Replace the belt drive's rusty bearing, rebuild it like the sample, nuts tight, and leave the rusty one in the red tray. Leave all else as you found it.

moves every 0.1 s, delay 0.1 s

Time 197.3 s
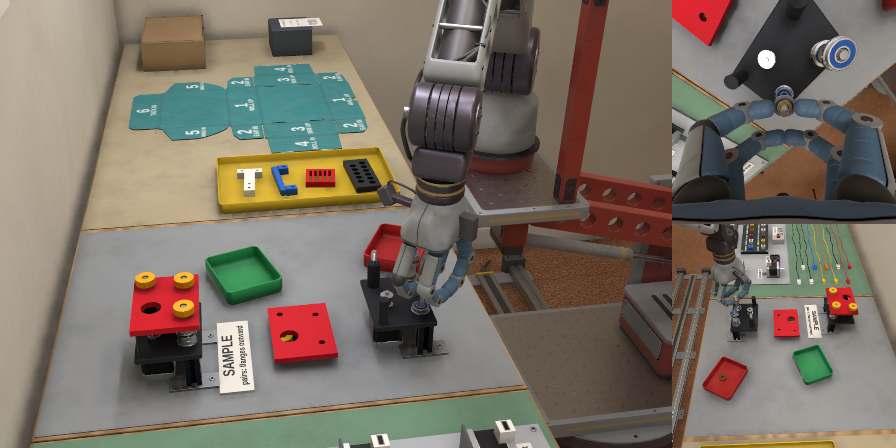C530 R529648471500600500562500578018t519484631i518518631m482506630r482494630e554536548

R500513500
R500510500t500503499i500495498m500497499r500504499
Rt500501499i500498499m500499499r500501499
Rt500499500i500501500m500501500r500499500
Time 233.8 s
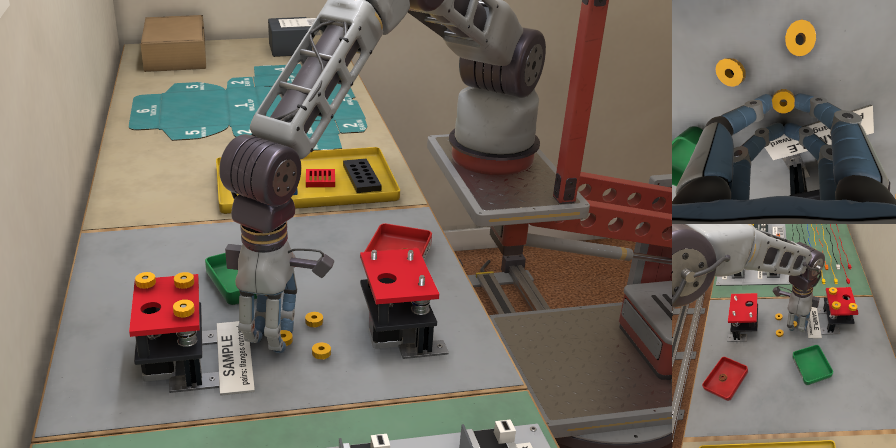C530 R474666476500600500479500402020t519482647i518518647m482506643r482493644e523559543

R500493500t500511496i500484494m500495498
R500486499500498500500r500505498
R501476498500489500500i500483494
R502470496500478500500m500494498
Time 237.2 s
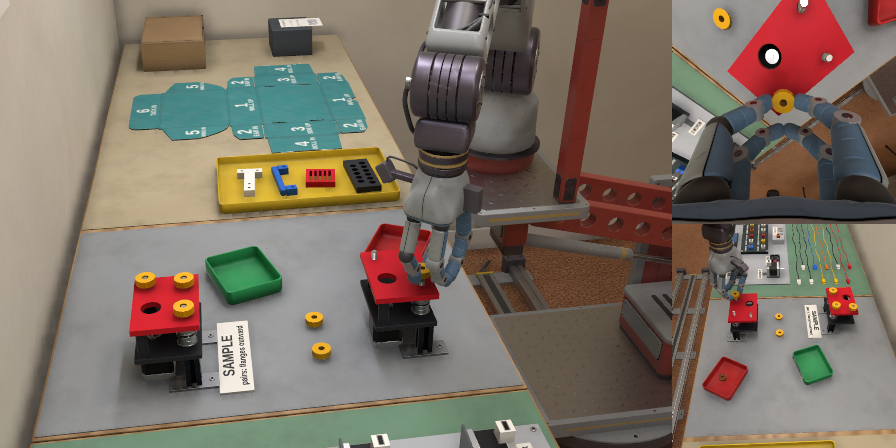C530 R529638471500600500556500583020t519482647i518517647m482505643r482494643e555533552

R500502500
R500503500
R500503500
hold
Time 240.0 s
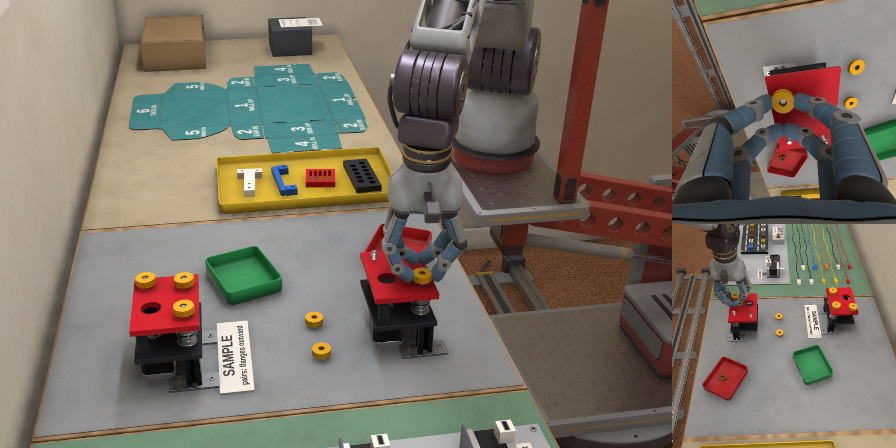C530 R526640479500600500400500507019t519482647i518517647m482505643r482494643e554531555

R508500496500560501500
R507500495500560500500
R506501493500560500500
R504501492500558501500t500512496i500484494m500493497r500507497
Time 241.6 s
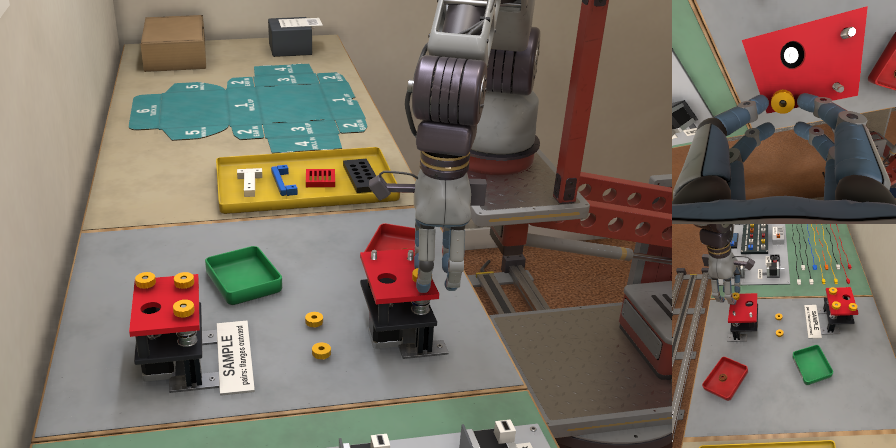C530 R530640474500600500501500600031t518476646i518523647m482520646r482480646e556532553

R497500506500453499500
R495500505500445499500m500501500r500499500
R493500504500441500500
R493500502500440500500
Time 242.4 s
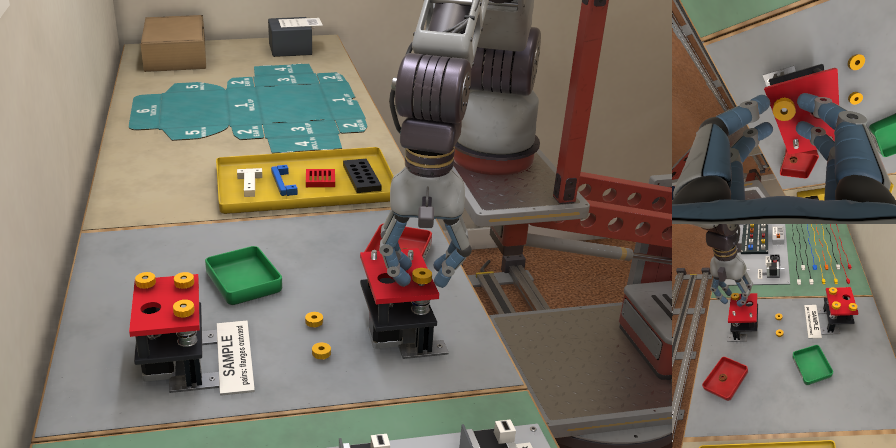C530 R526640476500600500400500499030t518477646i518523647m482522646r482478646e554532554

R499500496500440499500t500505500i500494499m500495500r500504500
R500500497500440499500i500494500
R501500498500440500500t500505500m500495500r500504500
R501500499500440500500t500504500i500496500m500496500r500504500
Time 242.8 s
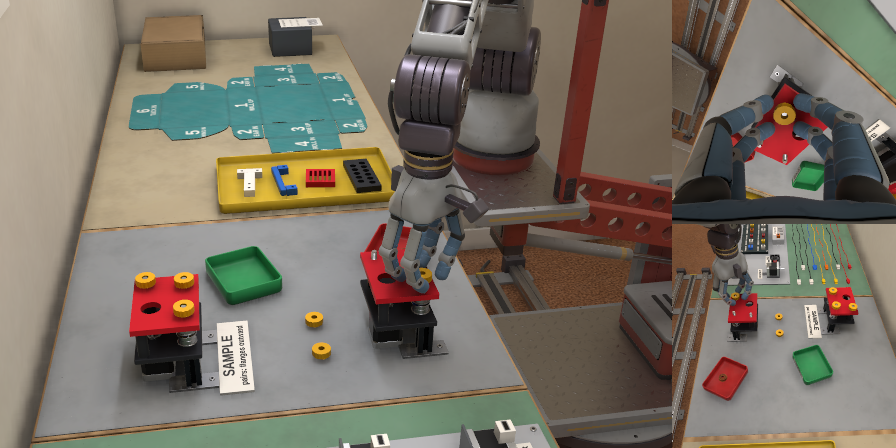C530 R525640474500600500436500423020t518482646i518518647m482518646r482481646e553533553

R501500499500440499500t500501499i500497499m500498499r500502499
R500500500500441499500t500506498i500490497m500491497r500509497
R500500500500441499500t500501500i500499500m500499500r500501500
R500499500500440500500t500502500i500496499m500496499r500504499
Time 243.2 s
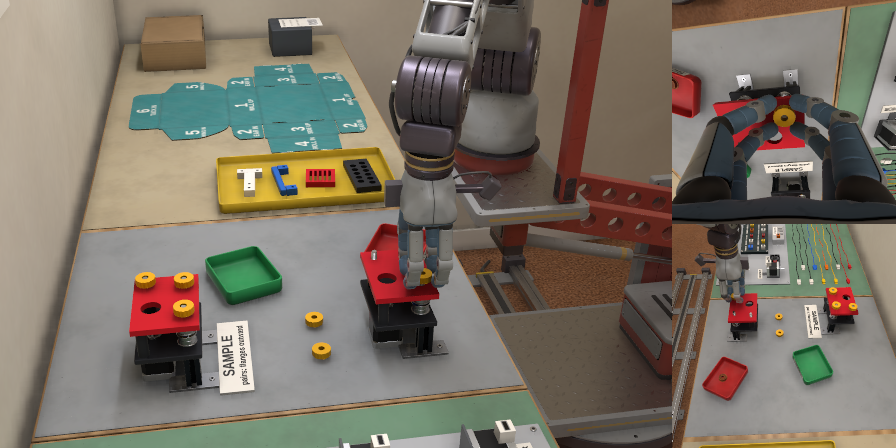C530 R526640474500600500518500402010t518486645i518512645m482512645r482487645e553533552

R500500500500440500500t500497502i500504502m500504502r500496502
R500500500500440500500t500499501i500503501m500503501r500498501
R500500500500440499500m500502501
R500500500500440499500r500500501
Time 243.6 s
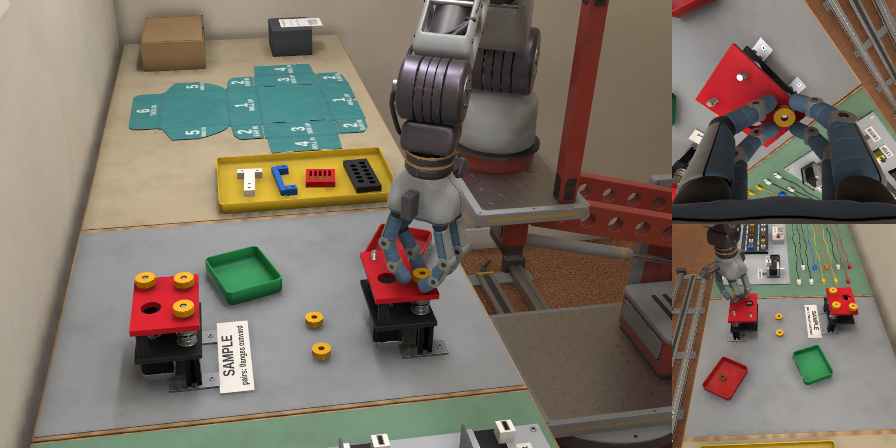C530 R525640474500600500587500451013t518485647i518514646m482514646r482485646e553533553

R499500500500441500500
R500500500500441500500
R500500500500440499500
R500500500500443499500t500503500i500498500m500498500r500503500
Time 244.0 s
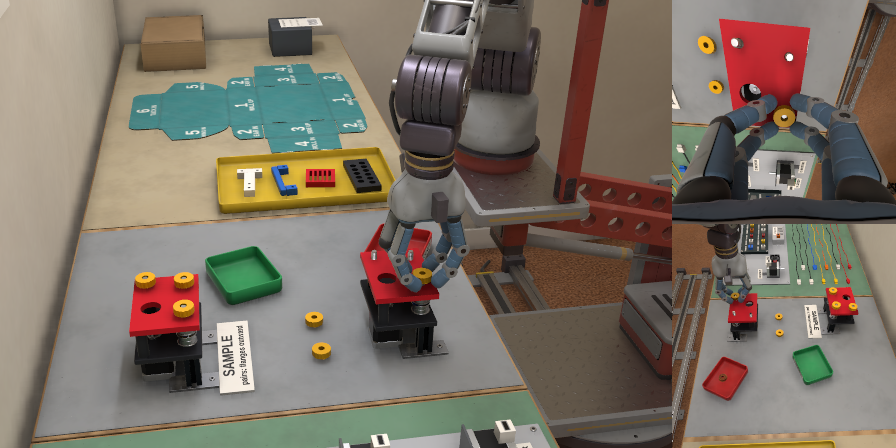C530 R525640474500600500593500535014t518485647i518515647m482514646r482485647e553533552

R500500500500451500500t500505500i500495500m500496500r500506500
R500500500500463500500t500505500m500496500
R500500500500480500500t500505500i500495500m500496500r500506500
Rt500505500i500495500m500496500r500506500
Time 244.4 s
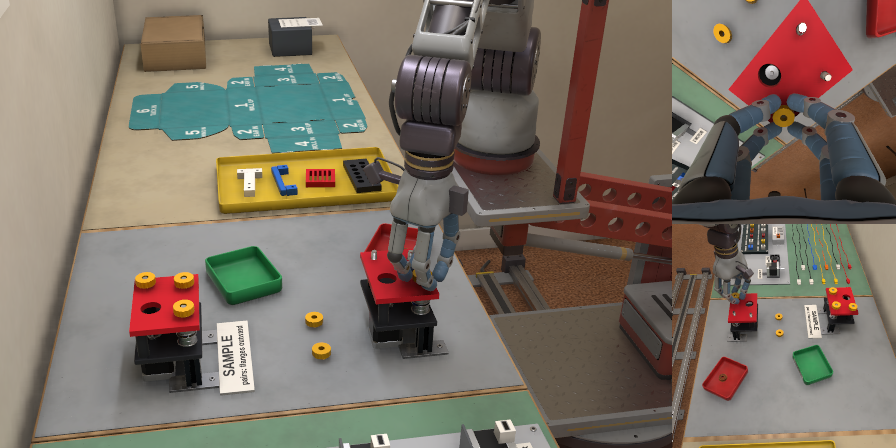C530 R525640474500600500554500584005t518490647i518511647m482511646r482490647e553533552

Rt500505500i500495500m500496500
Ri500495500m500495500
R500500500500505500500t500502499i500498499m500498499r500505498
R500500500500518500500t500508495i500489494m500489494r500514493
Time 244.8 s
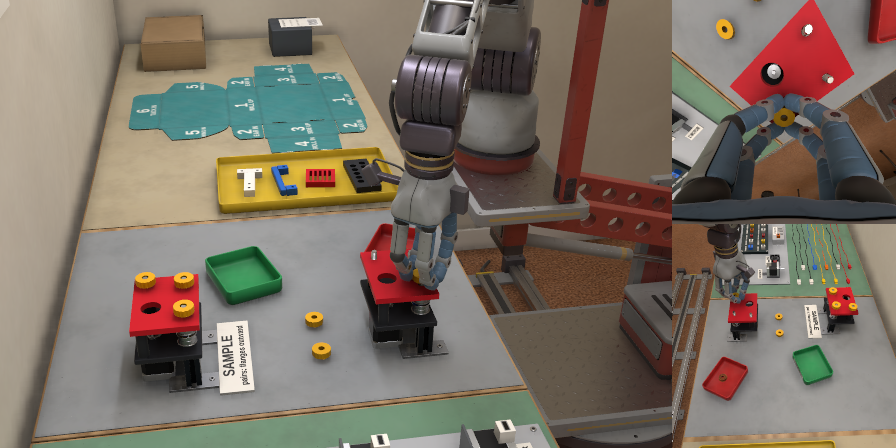C530 R525640474500600500553500585000t518493647i518507647m482508647r482493648e553533552

R500500500500534500500t500515492i500480489m500481490r500522488
R500500500500548501500t500518490i500476486m500476487r500526485
R500500500500556501500t500515492i500479488
R500499501500560500500
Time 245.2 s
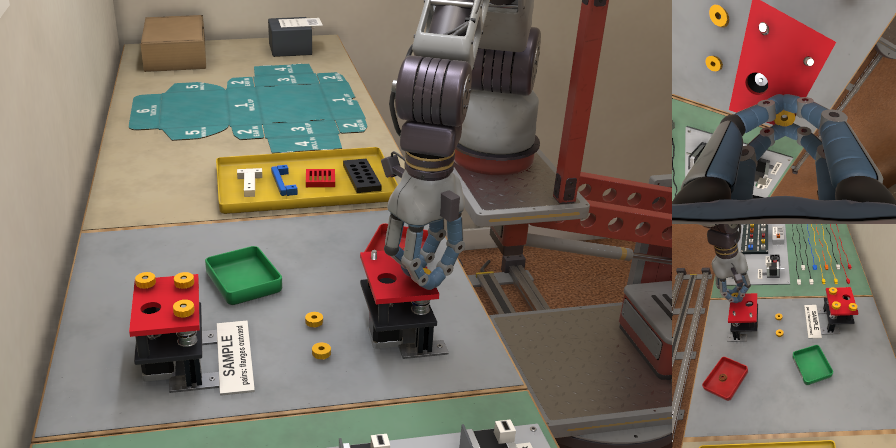C530 R525640474500600500589500545000t519496646i518503645m482505645r482498645e553533552

R500499501500561500500
R500500500500560501500
R500500500500560501500
R500499500500561500500
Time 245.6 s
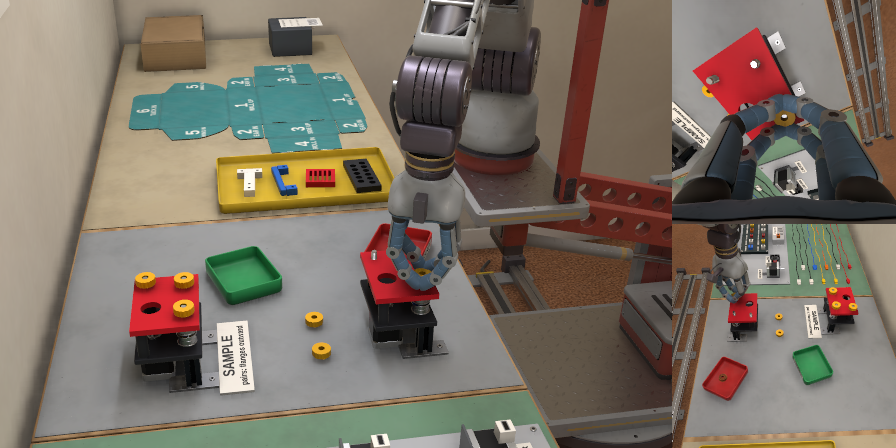C530 R525640474499600500592500460000t519496646i518503645m482505645r482498645e553533552

R500499500500561500500
R500500500500560500500
R500500500500560501500
R500500500500561501500
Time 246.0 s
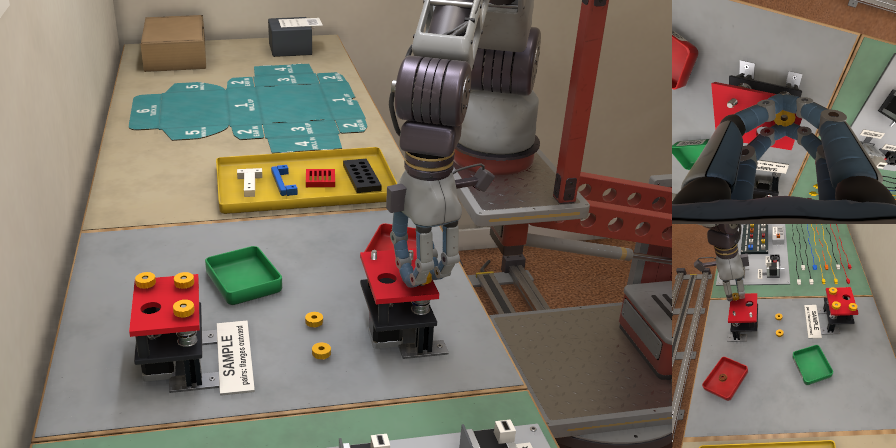C530 R525640474500600500527500404000t519496646i518503645m482505645r482498645e553533552

R500499500500561501500
R500499500500560500500
R499500500500560500500
R499500500500561501500
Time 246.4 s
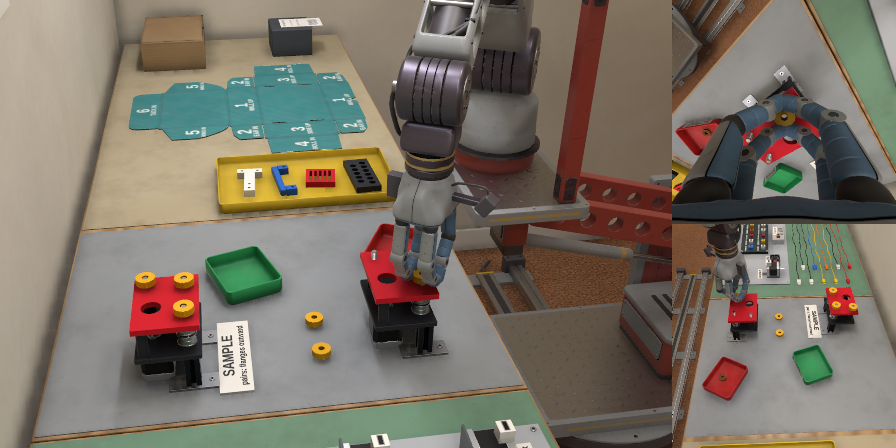C530 R526640474500600500443500418000t519496646i518503645m482505645r482498645e553533552

R500500500500561501500
R500500500500560501500
R500499500500560501500
R500500500500560501500
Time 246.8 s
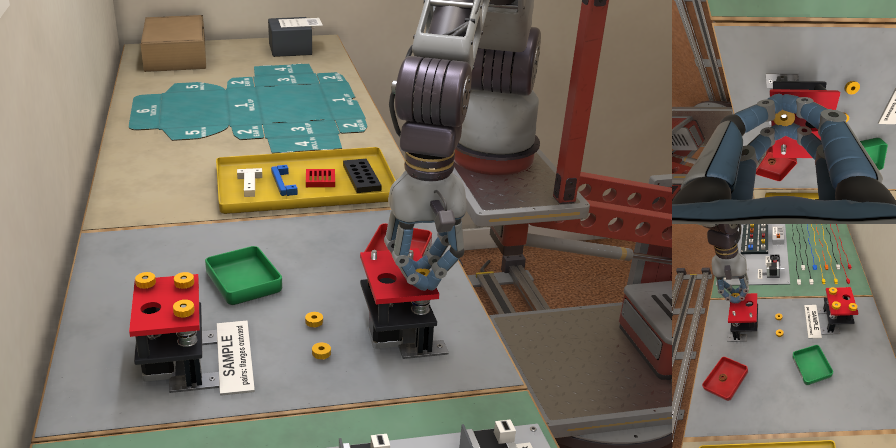C530 R526640474500600500400500493000t519495646i518503645m482505645r482499645e553533552

R500500500500561501500
R499500500500561501500
R500500500500560501500
R500499500500560500500
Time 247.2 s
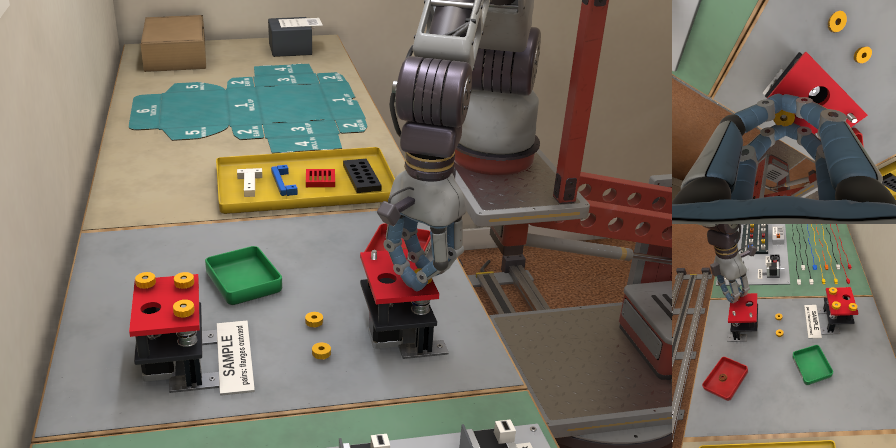C530 R525640474500600500431500573000t519495646i518502645m482505645r482499645e553533552

R500499500500558500500i500481489m500480489r500520488
R500500500500550501500t500509494i500490494m500488493r500511493
R500500500500537501500t500498498i500504500m500501499r500496499
R500499500500520500500t500491500i500512502m500509501r500487501
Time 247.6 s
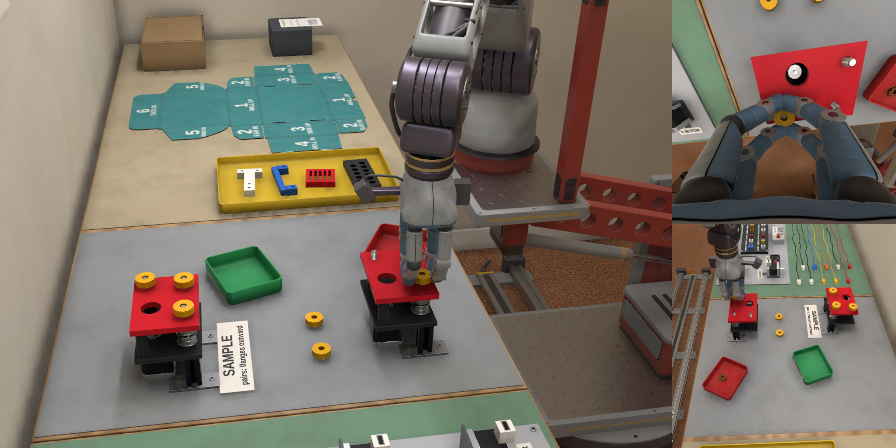C530 R526640474500600500502500600000t519495646i518502644m482505645r482499645e553533552

R499499500t499490501i500513503m500510502r500486502
Rt499491502i500513503m500511502r500486503
Rt500497501m500505501r500491502
R501500500500495500500i500502500m500501500r500498500
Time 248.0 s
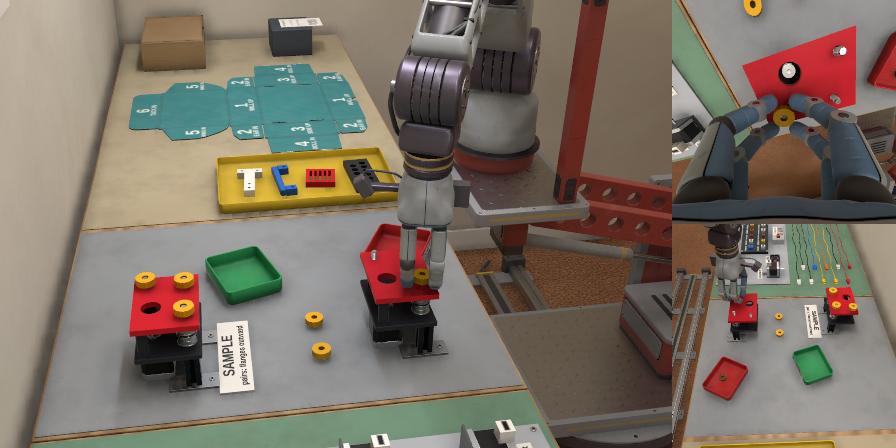C530 R525640474500600500513500599014t518485646i518515647m482515647r482485647e553533552

R501500500500482500500i500499500r500501500
R500500500500466500500
R500501500500452500500r500502500
R500500500500444499500
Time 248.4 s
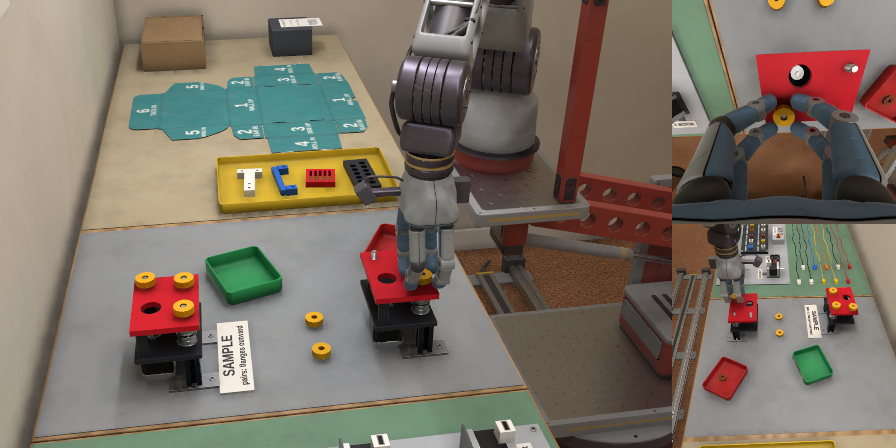C530 R525640474500600500478500598014t519485647i518515647m482515646r482484647e553533552

R500500501500441499500
R499500500500440499500
R500500500500439500500
R500500500500439499500
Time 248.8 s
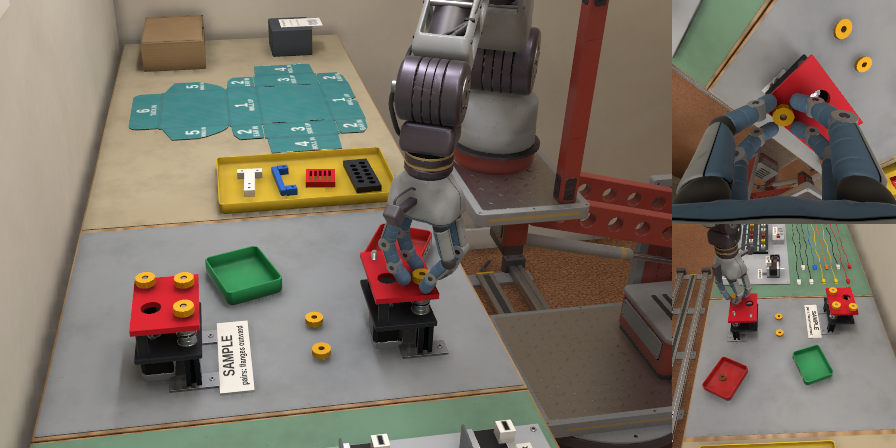C530 R525640474500600500411500546014t519485647i518515647m482515646r482485647e553533552

R500500500500440499500
R500500500500440499500
R500500500500440499500
R500500500500440499500
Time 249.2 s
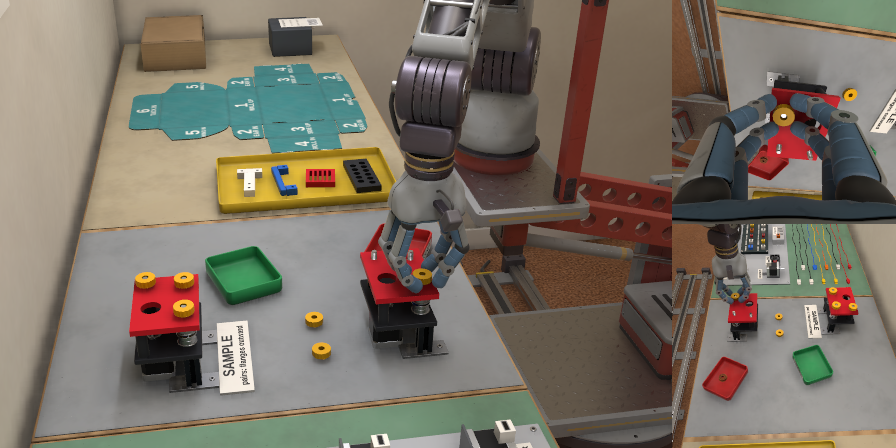C530 R525640474500600500408500461014t519485647i518515647m482515646r482485647e553533552

R500500500500439499500
R500500500500439499500
R500500500500440500500
R500500500499440500500
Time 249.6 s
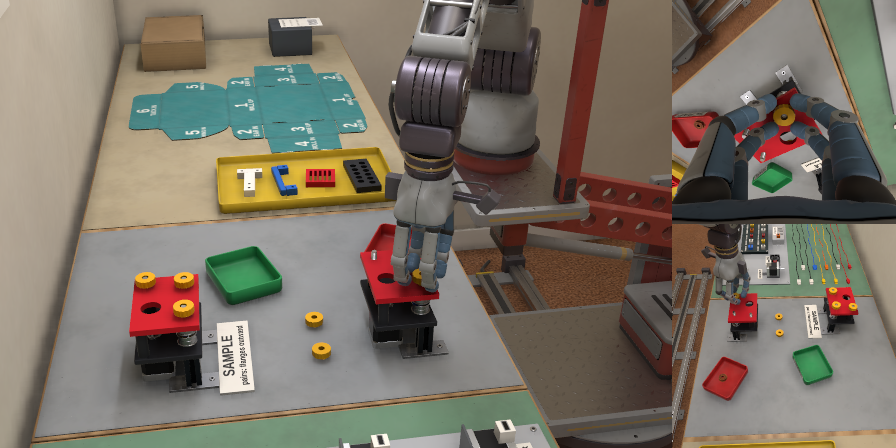C530 R525640474500600501472500404014t519485647i518515647m482515646r482485647e553533552

R500500500500440499500
R500500500500440499500
R500500500500439499500
R500500500500439500500
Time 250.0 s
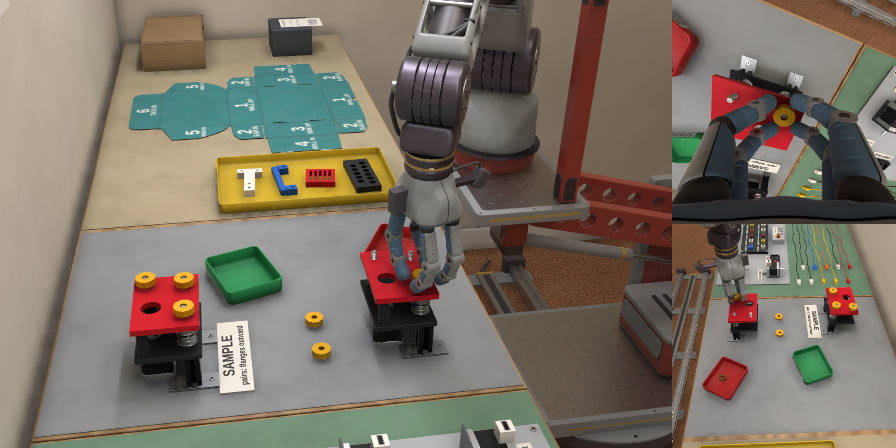C530 R525640474500600500556500417014t519485647i518515647m482515646r482485647e553533552

R500500500500440500500
R500500500500440499500
R500500500500440499500
R500500500500439500500
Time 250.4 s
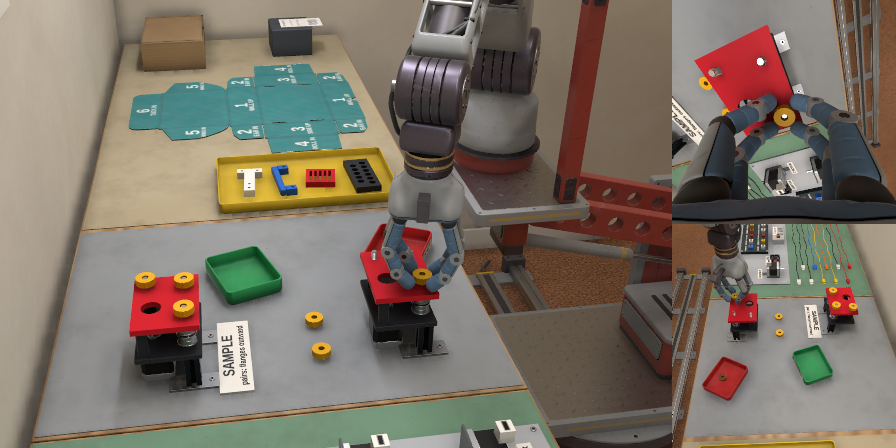C530 R525640474500600500600500491014t519485647i518515647m482515646r482485647e553533552

R500500500500439500500
R500500500500443500500t500503500i500497500m500498500r500503500
R500500500500451499500t500506500i500495500m500495500r500505500
R500500500500463500500i500494500r500505500
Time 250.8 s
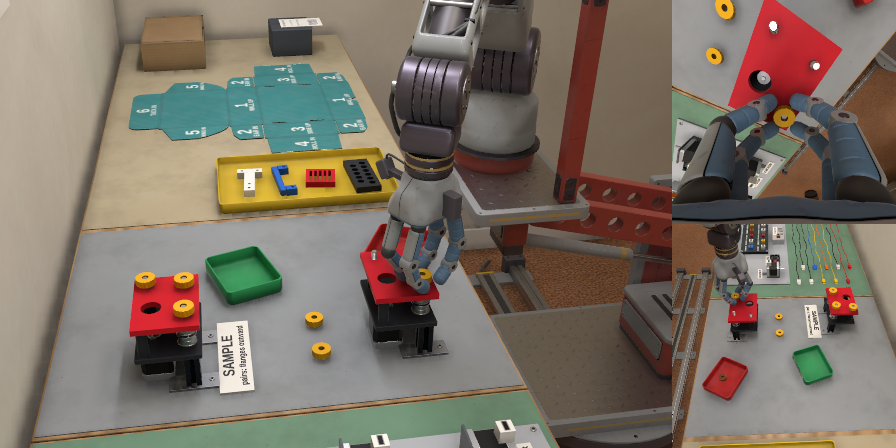C530 R525640474500600500572500569011t519486647i518514647m482514646r482486647e553533552

R500501500500480500500t500506500i500494500m500495500r500505500
Rt500506500i500494500m500495500r500505500
Ri500495500m500495500r500506500
Rm500495500
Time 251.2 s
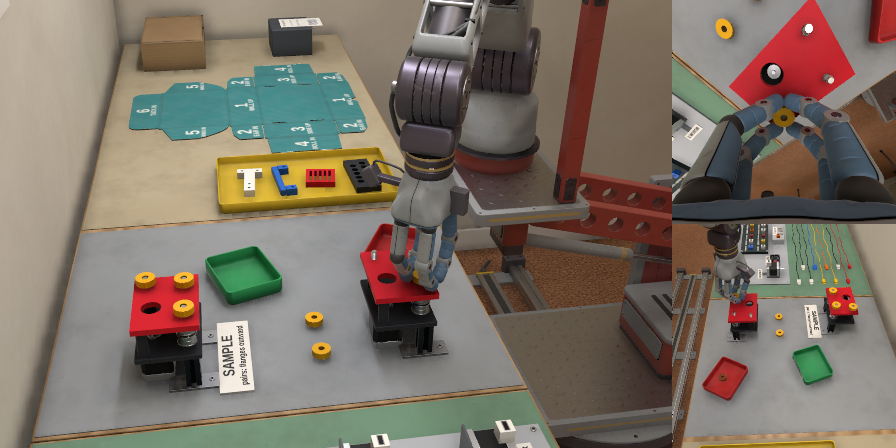C530 R525640474500600500552500585000t519493647i518508647m482509647r482492647e553533552

R500500500500505500500t500505498i500492497m500494498r500507497
R500500500500518500500t500510496i500487494m500489495r500512494
R500500500500534500500t500512494i500483491m500485492r500515492
R500500500500548501500t500512494i500482491m500484492r500516492
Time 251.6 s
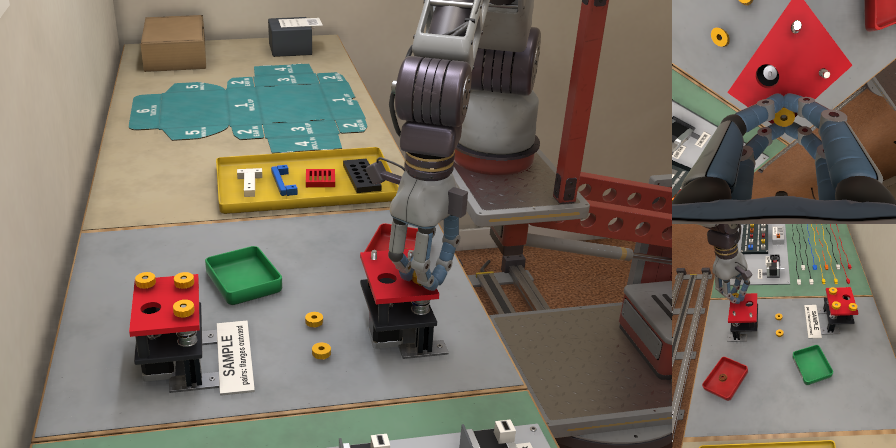C530 R526640474500600500567500575000t519495647i518506647m482507647r482495647e553533552

R500499500500556501500t500512494
R500499500500559500500t500514493i500480490m500483491r500518491
R499500500500560500500t500515492i500478488m500481489r500520489
R499500500500561500500t499516491i500476487m500479488r500521488
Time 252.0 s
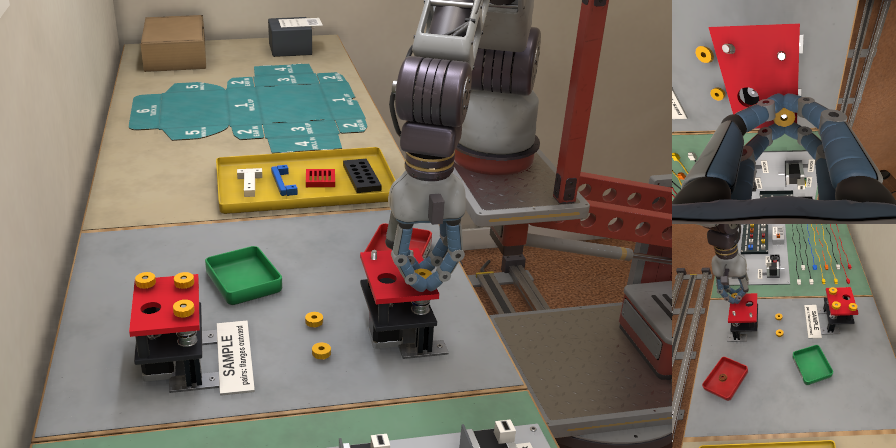C530 R525640474500600500600500503000t519495647i518506647m482506646r482495646e553533552

R500499500500561501500t499517491i500475486m500477487r500523487
R500499500500561501500t500518490i500474485m500476487r500524486
R500499500500560501500
R500500500500560500500
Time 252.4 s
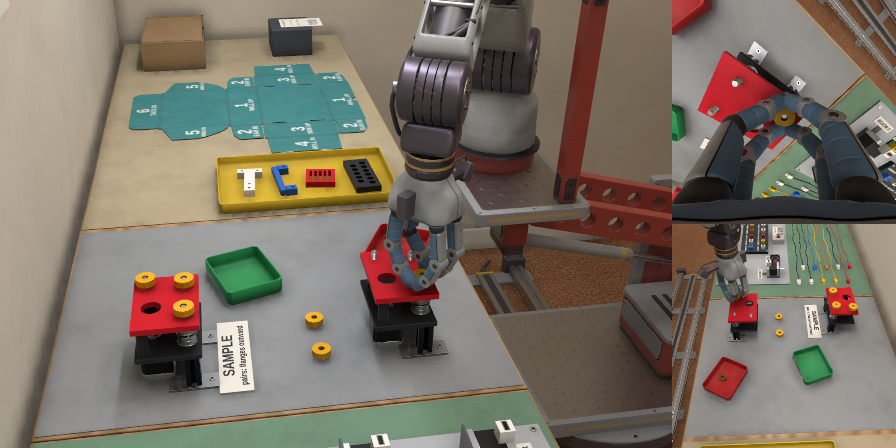C530 R525641474500600500565500424000t519496647i518506647m482506646r482496646e553533552

R500500500500560500500
R500499500500561500500
R500499500500561501500
R500500500500561501500
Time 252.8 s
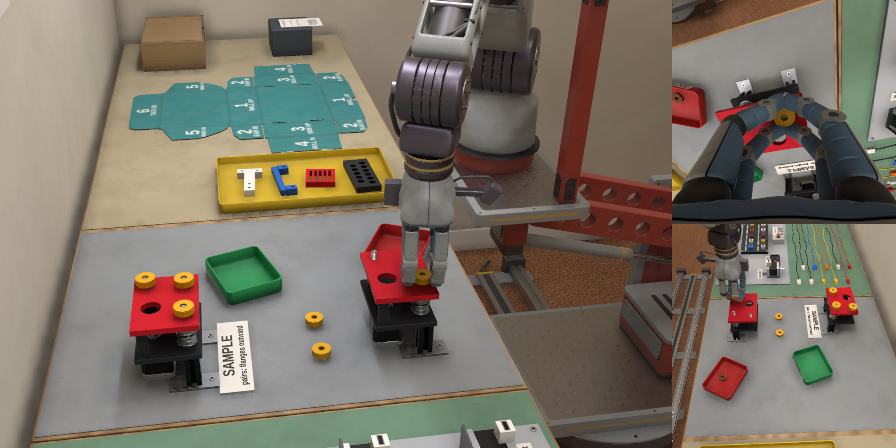C530 R525641474500600500483500401000t519496647i518506647m482506646r482496646e553533552

R500500500500560501500
R500499500500560501500
R499499500500560501500
R499500500500561500500
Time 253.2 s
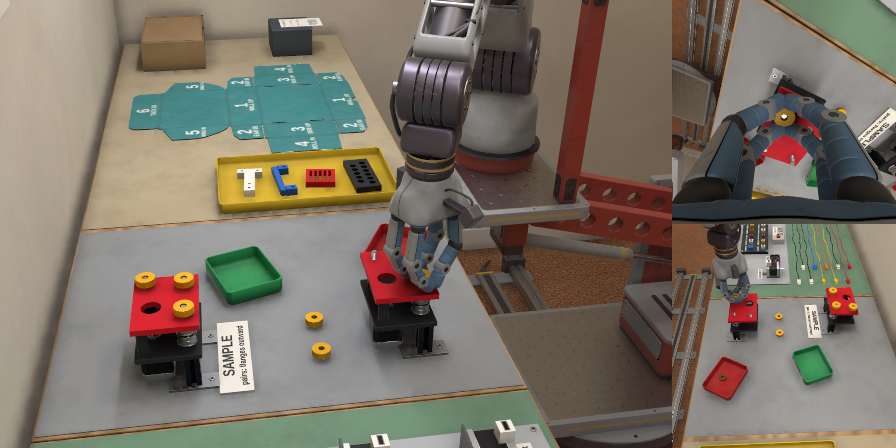C530 R526641474500600500413500451000t519496647i518506647m482506646r482496646e553533552

R500500500500561500500m500477487r500523487
R500500500500560501500
R500499500500560501500
R500499500500561501500
